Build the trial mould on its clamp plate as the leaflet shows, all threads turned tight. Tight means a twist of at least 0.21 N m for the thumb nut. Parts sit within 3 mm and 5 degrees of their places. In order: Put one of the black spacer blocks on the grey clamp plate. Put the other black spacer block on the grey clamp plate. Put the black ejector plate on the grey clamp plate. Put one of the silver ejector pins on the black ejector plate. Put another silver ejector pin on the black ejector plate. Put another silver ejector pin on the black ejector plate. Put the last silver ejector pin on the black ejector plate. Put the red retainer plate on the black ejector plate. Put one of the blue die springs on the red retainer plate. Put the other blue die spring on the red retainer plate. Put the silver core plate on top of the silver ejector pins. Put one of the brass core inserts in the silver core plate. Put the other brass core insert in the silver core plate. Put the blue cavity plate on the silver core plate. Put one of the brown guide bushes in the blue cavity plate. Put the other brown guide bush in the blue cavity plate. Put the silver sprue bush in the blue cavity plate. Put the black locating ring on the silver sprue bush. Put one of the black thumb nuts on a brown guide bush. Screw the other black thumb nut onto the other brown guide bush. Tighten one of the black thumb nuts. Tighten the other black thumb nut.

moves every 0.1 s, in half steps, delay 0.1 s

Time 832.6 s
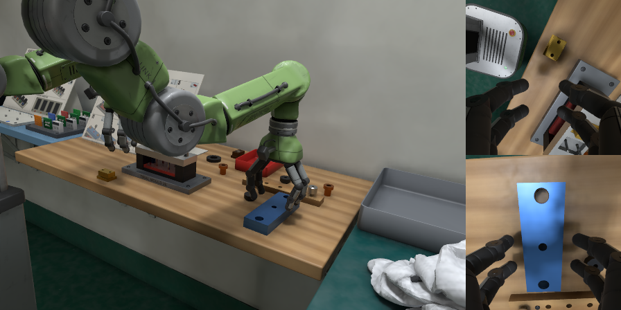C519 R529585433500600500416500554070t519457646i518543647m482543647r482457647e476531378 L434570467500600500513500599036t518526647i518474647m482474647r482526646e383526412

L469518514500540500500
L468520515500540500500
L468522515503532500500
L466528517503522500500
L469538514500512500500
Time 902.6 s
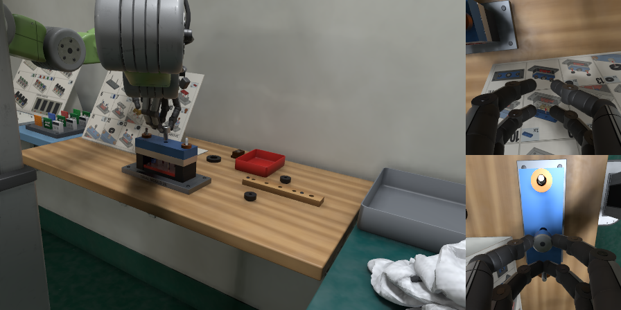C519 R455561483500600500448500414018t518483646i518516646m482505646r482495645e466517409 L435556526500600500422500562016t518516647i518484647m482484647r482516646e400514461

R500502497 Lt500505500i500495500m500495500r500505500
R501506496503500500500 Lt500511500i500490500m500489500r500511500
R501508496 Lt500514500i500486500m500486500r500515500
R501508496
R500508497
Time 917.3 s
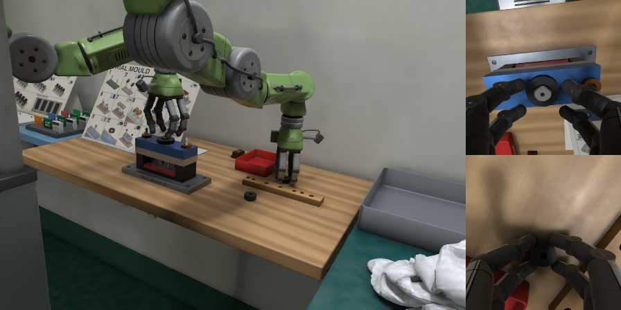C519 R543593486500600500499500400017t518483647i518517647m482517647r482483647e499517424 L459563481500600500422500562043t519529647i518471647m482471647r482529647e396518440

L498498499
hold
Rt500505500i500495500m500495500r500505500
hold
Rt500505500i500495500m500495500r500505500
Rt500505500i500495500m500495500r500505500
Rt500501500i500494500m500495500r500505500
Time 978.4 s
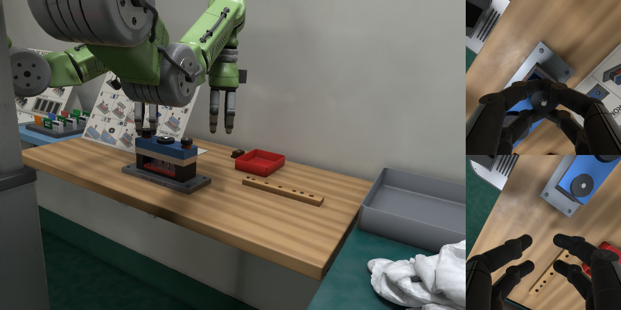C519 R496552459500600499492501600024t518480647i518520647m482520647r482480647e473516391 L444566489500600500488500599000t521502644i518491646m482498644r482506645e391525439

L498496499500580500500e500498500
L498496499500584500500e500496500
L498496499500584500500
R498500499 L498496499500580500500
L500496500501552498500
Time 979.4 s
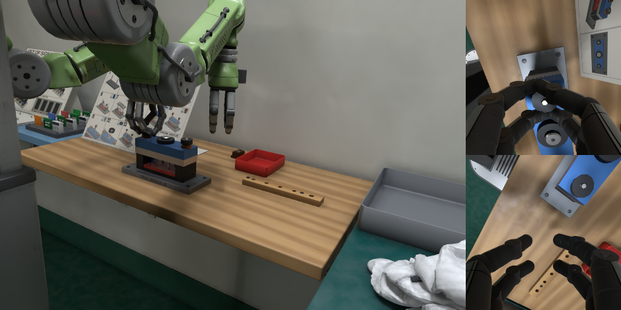C519 R496552459500600499492501600024t518480647i518520647m482520647r482480647e473516391 L444566489500600500569500573000t521495640i518489647m482501643r482510647e391526439

L500496503500474500500t498514504i500504496m500491501r500497496
L500496503500478500500t498523506i500493499m500481504r500509500
L502496501t498525506i500490500m500481504r500511500
Lt497528507i500488501m500479505r500511501
L502496501t497529507i500494500m500481503r500506500
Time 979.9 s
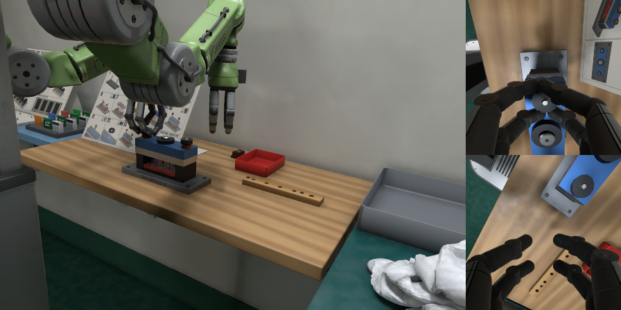C519 R496552458500600499492501600024t518480647i518520647m482520647r482480647e472516391 L444566489500600500558501581001t521501640i518485646m482493644r482515646e391525439

L502484501t497515503i500498500m500494501r500502500
L498464499t499499500i500501500m500501500
L490454503t500492499r500499500
L478454508502498501500
L456464521500486500500
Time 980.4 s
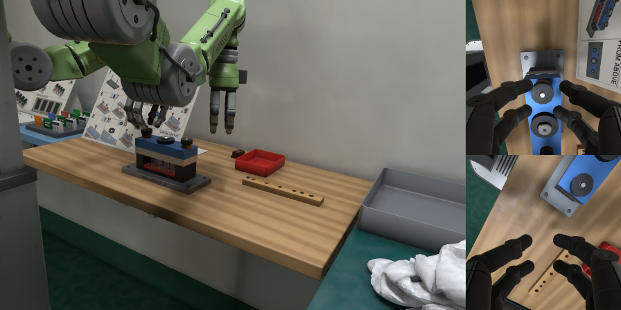C519 R496552459500600499492501600024t518480647i518520647m482520647r482480647e473516391 L444560490500600500558500581029t518525647i518480646m482479647r482521646e391521439

L437474535500474500500
L427480542500468500500
L428484543500466500500
L437488535502472501500
L453492524500480503500
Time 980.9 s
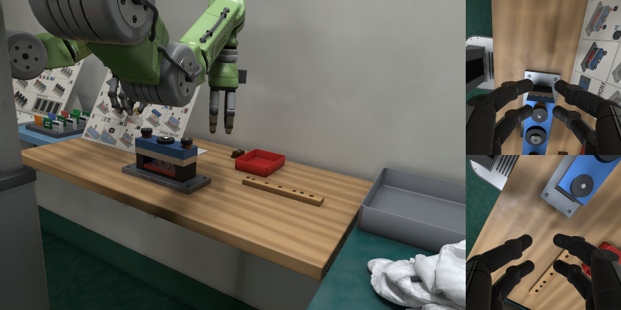C519 R496552459500600499492501600024t518480647i518520647m482520647r482480647e473516391 L429553499500600500540500592025t518521646i518480646m482480647r482520646e389516439

L475494513502488501500
hold
hold
hold
R484500508500490500500t500501500i500498500m500499500r500501500
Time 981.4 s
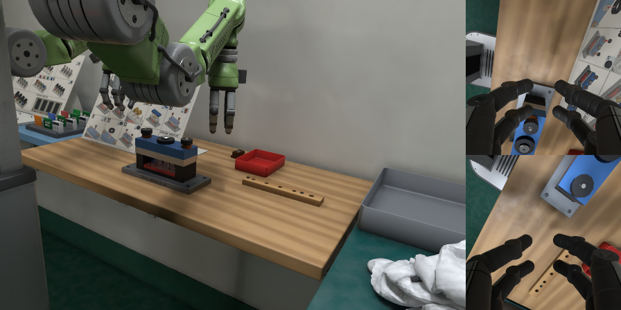C519 R496552459500600499492501600024t518480647i518520647m482520647r482480647e473516391 L423552502500600500531500595025t518521646i518480646m482480647r482520646e388516439

R466502517502478501500i500499500
R455504525502468501500
R451504527501466498500
R449504529501464498500
R448506528502464501500
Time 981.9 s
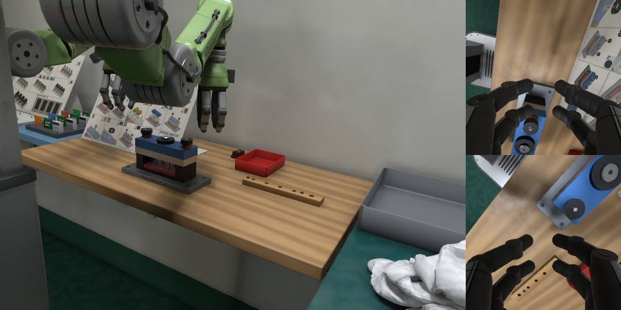C519 R488553464500600499473501596022t518481647i518519647m482519646r482481647e472517393 L423552502500600500531500595025t518521646i518480646m482480647r482520646e388516439

R448512528502470501500
R452518526502476501500
R464528520
R477532513
R488522506
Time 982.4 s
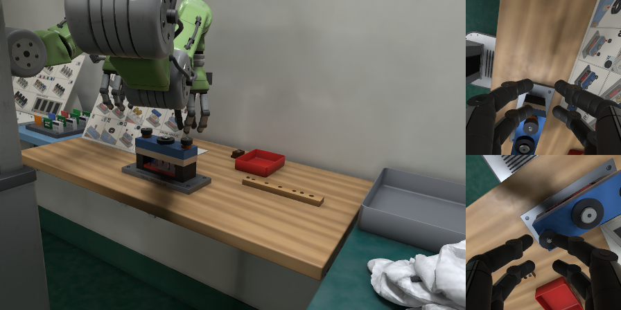C519 R476557471500600500451500587022t518481647i518519647m482519646r482481647e471520398 L423552502500600500531500595025t518521646i518480646m482480647r482520646e388516439

R496508499
hold
R500500497500498500500
hold
hold
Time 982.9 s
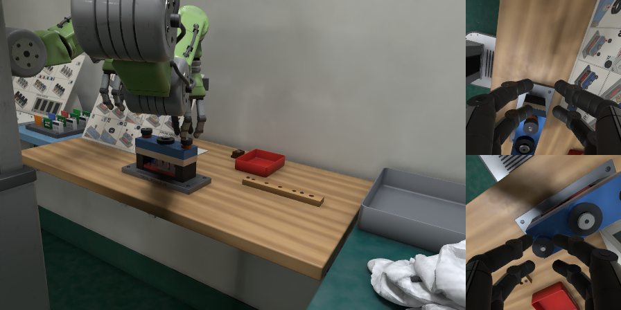C519 R474560472500600500451500587022t518481647i518519647m482519646r482481647e470522399 L423552502500600500531500595025t518521646i518480646m482480647r482520646e388516439

R501510498
R501522498
R501526496
R500522497
R500514497
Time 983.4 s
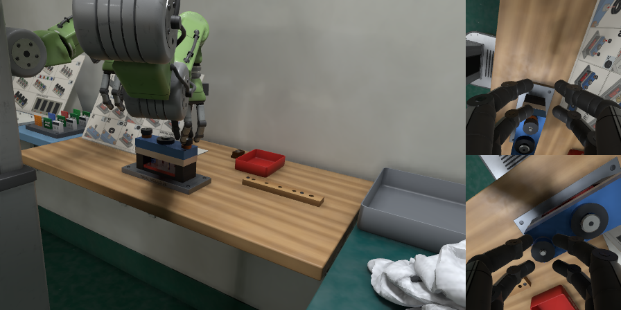C519 R474564472500600500450500587022t518481647i518519647m482519646r482481647e470524399 L423552502500600500531500595025t518521646i518480646m482480647r482520646e388516439

hold
hold
hold
Rt500506500i500494500m500495500r500505500
hold
Rt500506500m500495500r500505500
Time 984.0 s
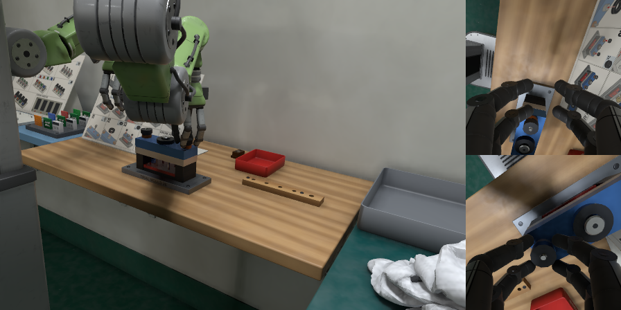C519 R474566472500600500450500587017t518483647i518517647m482517647r482483647e470525398 L423552502500600500531500595025t518521646i518480646m482480647r482520646e388516439

Rt500506500i500494500m500495500r500506500
Rt500501500i500494500m500495500r500505500
Ri500497500m500495500r500505500
Ri500500499m500500499r500506500
Rt500507498i500493497m500494498r500506498
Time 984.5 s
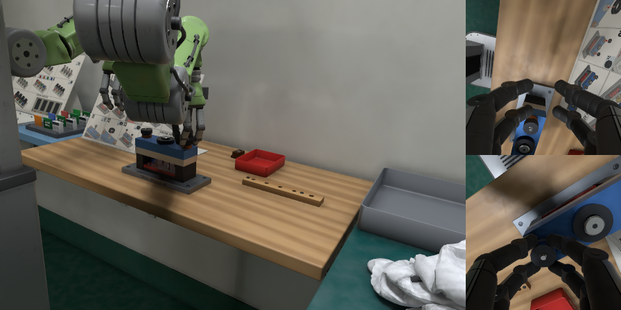C519 R474566472500600500450500587010t519486647i518512647m482512647r482489647e470525398 L423552502500600500531500595025t518521646i518480646m482480647r482520646e388516439

R500500497t500514495i500483493m500485494r500514493
R500500497500506500500t500515494i500480491m500482492r500516491
R498500499500536500500i500481491m500483492r500516491
R500498497500568500500t499510495i500480490m500483492r500518491e500504500
R500498497500586500500t499512494i500478489m500481491r500520490
R500498497500590500500t499513494i500479489m500480490r500520490e500500500
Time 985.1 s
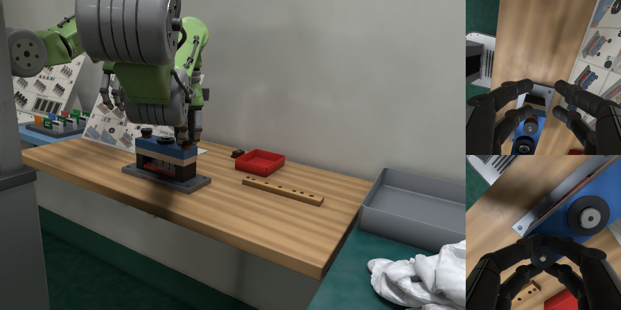C519 R474566472500600500472500596000t520494645i518506645m482507645r482494645e470526398 L423552503500600500531500595025t518521646i518480646m482480647r482520646e388516439

R500496497501592498500t499514493i500480489m500479489r500519490e500494497 Le500502500
R500496497501586498500t499515492r500517490
R500496497500556500500
R500496497502526501500
Ri500482489r500516490
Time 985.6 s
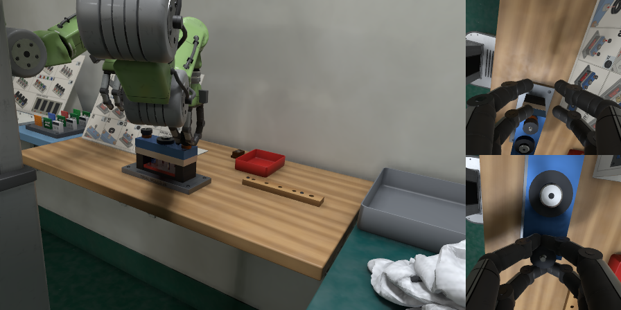C519 R474566472500600500540500592000t520492646i518502644m482509645r482499644e470527398 L423552503500600500531500595025t518521646i518480646m482480647r482520646e388516439

R500496497
R500496497498500499500t499515492r500515490
R500496497498488499500t499509495i500490494m500486493r500508495
R500496497500478500500t499498499i500505499m500500498r500493500
R500496497500482500500t499489501i500516502m500510501r500483502
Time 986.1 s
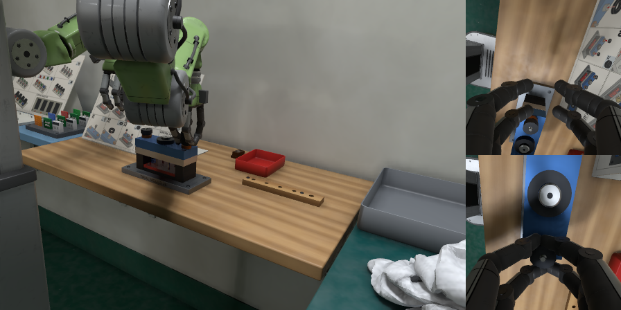C519 R474566472500600500537500593000t520492646i518503645m482508645r482498644e470527398 L423552503500600500531500595025t518521646i518480646m482480647r482520646e388516439

Rt499488501i500518502m500513501r500482502
Rt499488501i500519503m500513502r500481503
R500494497t499496500i500518502m500507501r500483503
R501482498i500506501m500502501r500494501
R501464498t500502500i500499500m500499500r500501500
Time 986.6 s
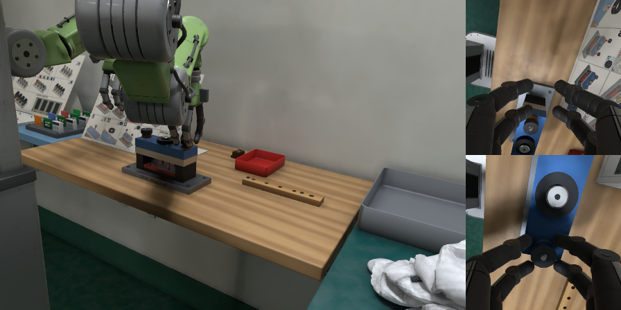C519 R474566471500600500530500596028t518478646i518522647m482521646r482478646e470526398 L423552502500600500531500595025t518521646i518480646m482480647r482520646e388516439

R508456493i500496500r500504500
R518456486500502500500i500496500
R541464474500512500500
R561472461500522500500r500501500
R571480454500530500500
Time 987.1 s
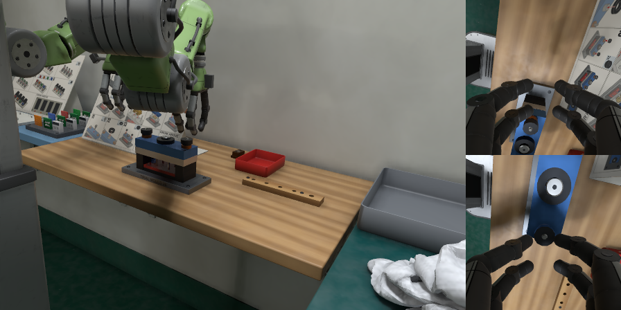C519 R479556469500600500533500594024t518480646i518521647m482521647r482479647e471520397 L423552503500600500531500595025t518521646i518480646m482480647r482520646e388516439

R571484454500530500500
R561488461498524499500
R546492470498518499500
R524496483498510499500
hold
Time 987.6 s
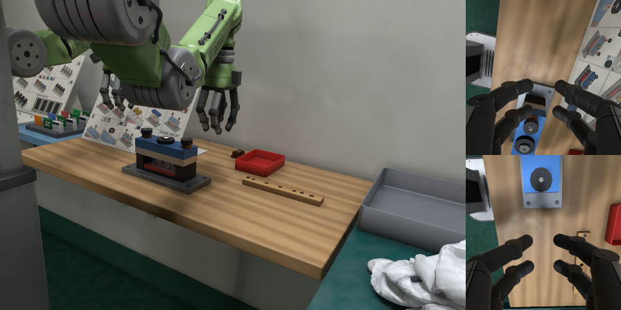C519 R495552459499600500553500585024t518480646i518520647m482521646r482480647e473518391 L423552502500600500531500595025t518521646i518480646m482480647r482520646e388516439

hold
hold
hold
hold
hold
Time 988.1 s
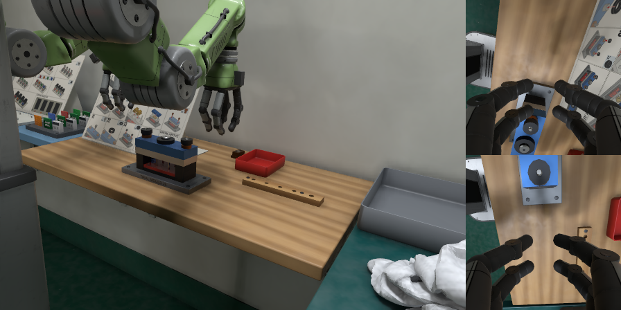C519 R496552459500600500554500584024t518480646i518520647m482521646r482480647e473517391 L423552502500600500531500595025t518521646i518480646m482480647r482520646e388516439

hold
hold
hold
hold
hold
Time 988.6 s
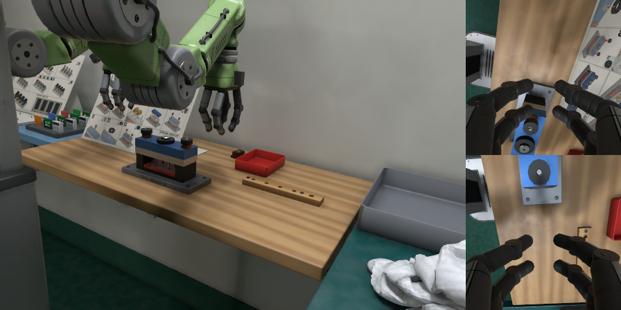C519 R496552459500600500554500584024t518480646i518520647m482521646r482480647e473517391 L423552502500600500531500595025t518521646i518480646m482480647r482520646e388516439

done
